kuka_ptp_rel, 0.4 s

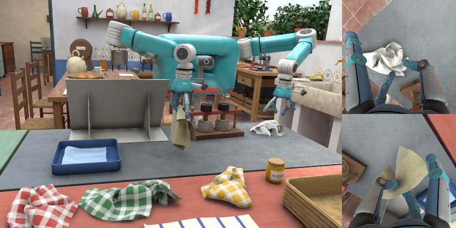R joints 89 59 -86 95 -81 79 -33, 493 -253 174, -1 -1 -100, -8 -100 1, 0, tips 0 -5 120, 75 0 122, 0 7 120, -75 0 122. L joints 90 72 -101 119 -86 65 68, 387 289 117, -3 0 -100, 99 11 -3, 27, tips 0 20 123, 95 0 110, 0 -20 123, -96 0 109. Torso joints 474. Base. Camera 1489 -644 452, -91 32 -26, 32 95 4

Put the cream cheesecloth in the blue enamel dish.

R: PTP_REL {A1 -1.96, A2 7.21, A3 -0.78, A4 -0.22, A5 0.39, A6 -0.83, A7 -7.89}
L: PTP_REL {A1 -0.12, A2 -0.05, A3 -0.05, A4 -0.04, A5 -0.12, A6 -0.11, A7 0.01}
L: GRIP(27.5)
SET_torso({t1 0.9})
